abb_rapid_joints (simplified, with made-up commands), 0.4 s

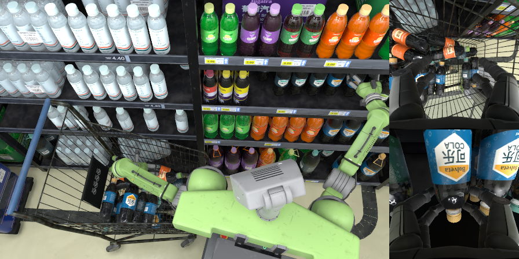R joints 20 23 51 47 70 -61 -117, 803 -295 1225, 94 32 -8, -33 95 -1, 62, tips 19 -42 146, 18 36 146, -18 23 146, -18 -26 147. L joints 79 -19 73 48 74 -135 78, 247 560 850, 36 -16 -92, 14 -97 22, 91, tips 18 56 147, 18 -51 147, -18 -50 147, -18 49 147. Torso joints 692. Base. Camera -250 86 2432, 43 17 -88, 27 -96 -5
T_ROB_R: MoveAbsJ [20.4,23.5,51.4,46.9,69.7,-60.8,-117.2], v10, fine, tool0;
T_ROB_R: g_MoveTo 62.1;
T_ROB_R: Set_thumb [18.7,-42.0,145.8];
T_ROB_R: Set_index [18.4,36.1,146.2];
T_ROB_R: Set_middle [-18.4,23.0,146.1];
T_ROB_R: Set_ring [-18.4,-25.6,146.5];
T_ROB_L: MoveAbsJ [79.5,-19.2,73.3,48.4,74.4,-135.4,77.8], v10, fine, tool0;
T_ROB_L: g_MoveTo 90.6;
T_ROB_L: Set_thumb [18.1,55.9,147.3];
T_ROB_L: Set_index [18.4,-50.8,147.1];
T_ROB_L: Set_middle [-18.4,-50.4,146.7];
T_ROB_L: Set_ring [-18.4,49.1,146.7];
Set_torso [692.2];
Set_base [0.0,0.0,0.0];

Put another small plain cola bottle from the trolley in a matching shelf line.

T_ROB_R: MoveAbsJ [21.9,18.6,56.7,48.8,70.7,-63.7,-115.0], v60, fine, tool0;
T_ROB_R: g_MoveTo 66.4;
T_ROB_R: Set_thumb [18.7,-45.0,146.8];
T_ROB_R: Set_index [18.4,37.7,146.2];
T_ROB_R: Set_middle [-18.4,37.0,146.1];
T_ROB_R: Set_ring [-18.4,-38.2,146.6];
T_ROB_L: MoveAbsJ [76.6,-12.9,59.4,41.1,66.2,-130.7,73.5], v300, fine, tool0;
T_ROB_L: g_MoveTo 75.5;
T_ROB_L: Set_thumb [18.2,49.0,146.6];
T_ROB_L: Set_index [18.4,-43.4,146.8];
T_ROB_L: Set_middle [-18.4,-44.1,146.8];
T_ROB_L: Set_ring [-18.4,45.7,146.7];
Set_torso [688.2];
